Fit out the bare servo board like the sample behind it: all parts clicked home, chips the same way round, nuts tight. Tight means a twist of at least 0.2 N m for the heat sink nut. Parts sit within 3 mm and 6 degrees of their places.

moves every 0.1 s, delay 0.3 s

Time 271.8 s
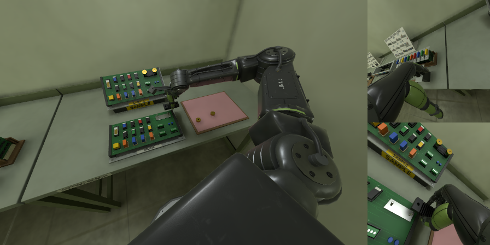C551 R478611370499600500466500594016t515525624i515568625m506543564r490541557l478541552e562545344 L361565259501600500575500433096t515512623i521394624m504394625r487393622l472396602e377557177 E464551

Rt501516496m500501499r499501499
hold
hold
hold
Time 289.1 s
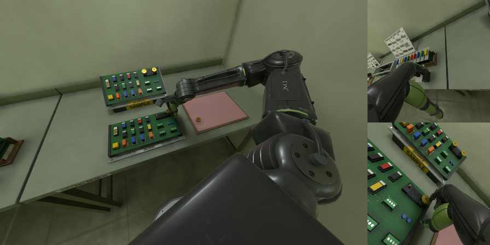C551 R486616361500600499449501586026t515520624i514580625m506543574r490540566l478539560e573547339 L361564259500600500575500433096t515512623i521394624m504394625r487393622l472396602e377557178 E464551

R481500497e479494508
R484500508e483496506 Le500500500
R490500515i500504501e491498503
R500500518i500508501 Le500501500
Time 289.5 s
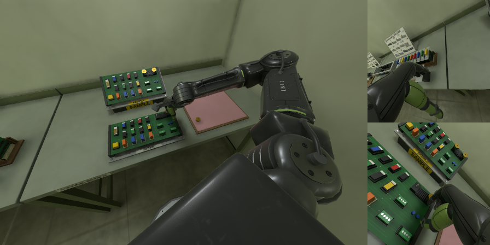C551 R481617357500600499449501586021t515520624i515568625m507543574r490540566l478539560e568547342 L361565259501600500575500433096t515512623i521394624m504394625r487393622l472396602e377557178 E464551

R507498519i499509501
R506499520i498510501
R504500517i498508501
R501499508i498501500
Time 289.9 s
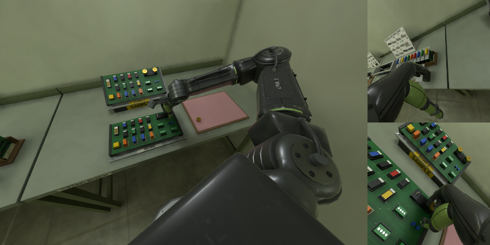C551 R479616363500600499448501585021t515520624i517570625m506543574r490540566l478539560e566545343 L361565259501600500575500433096t515512623i521394624m504394625r487393622l472396602e378557178 E464551

Ri500498500
Ri500496499
hold
R500499500i500498500
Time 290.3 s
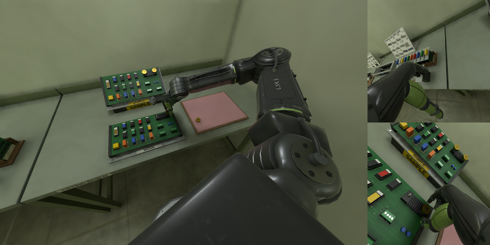C551 R479617367500600499449501586025t515520624i514577626m506543574r490540566l478539560e565545343 L361565259500600500575500433096t515512623i521394624m504394625r487393622l472396602e377557177 E464551

hold
R502499497
R505500492
R510500492
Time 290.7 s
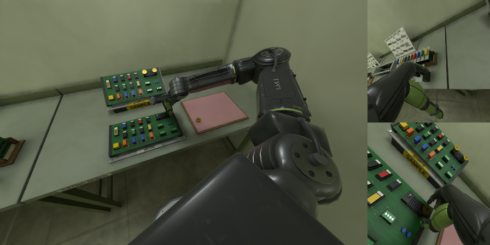C551 R479617367500600499449501586023t515520624i515574625m506543574r490540566l478539560e565545343 L361565259501600500575500433096t515512623i521394624m504394625r487393622l472396602e377557178 E464551

R516500496
R518500494
R516500488i501494499
R508499483i501492499
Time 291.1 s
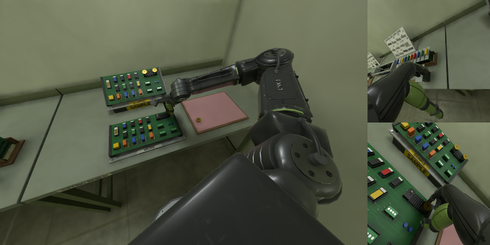C551 R484617365500600500449501586026t515520624i515579626m506543574r490540566l478539560e570546341 L361565259501600500575500433096t515512623i521394624m504394625r487393622l472396602e378557178 E464551

R498499481i501492499
R489499484i502493499
R482499491
R482500502
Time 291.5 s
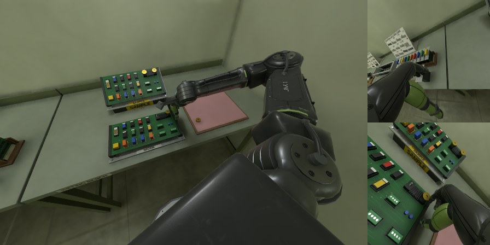C551 R485617358500600499449501586022t515520624i515570625m507543574r490540566l478539560e572547340 L361565259500600500575500433096t515512623i521394624m504394625r487393622l472396602e377557178 E464551

R487500511i500503501
R496499515i499505501
R505499518i498508502
R513500516i497509502
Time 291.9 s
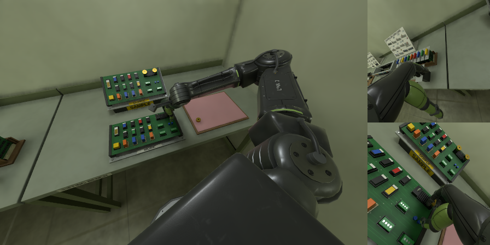C551 R479617360500600499448501586019t515520624i517565624m507543574r490540566l478539560e566547343 L361565259501600500575500433096t515512623i521394624m504394625r487393622l472396602e378557178 E464551

R522500511i497510501
R524501501i497502500
R518500490i498496499
R508498483i499495499
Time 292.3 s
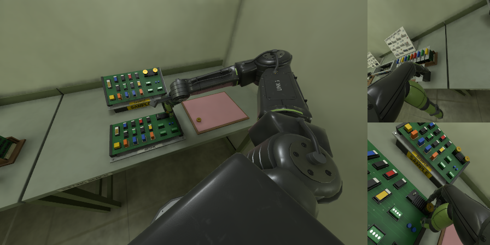C551 R482617365500600499448501586026t515520624i515580626m506543574r490540566l478539560e570547342 L361565259501600500575500433096t515512623i521394624m504394625r487393622l472396602e378557178 E464551

R498498481i501494499
R489499486i501495500e487495505
R482499492i501496500e481495507
R482500502
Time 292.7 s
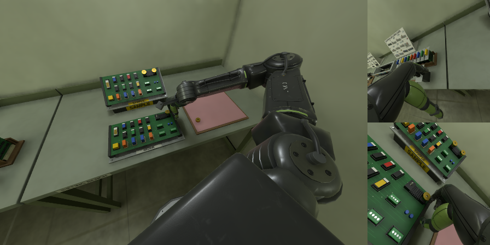C551 R486617359500600500449501586024t515520624i514575625m507543574r490540566l478539560e572548340 L361565259500600500575500433096t515512623i521394624m504394625r487393622l472396602e377557178 E464551

R486500511i500504501
R494499516
R504500519i499509501
R513500517i498511501
